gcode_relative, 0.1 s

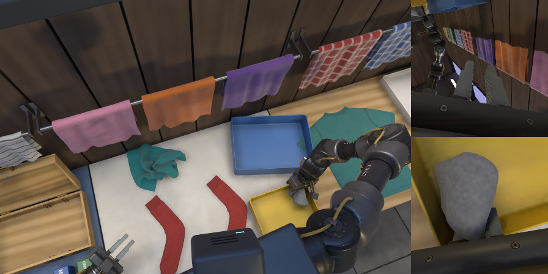R 259 -452 27, -16 24 -96, 7 97 23, 13. L 316 211 190, 42 -91 0, 83 39 39, 19. Camera 111 17 1284, 38 -17 -91, -39 -92 0

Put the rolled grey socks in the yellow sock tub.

T1 G91 G1 X-0.6 Y1.4 Z0.7 A-1.1 B-0.1 C-0.1 S37.5
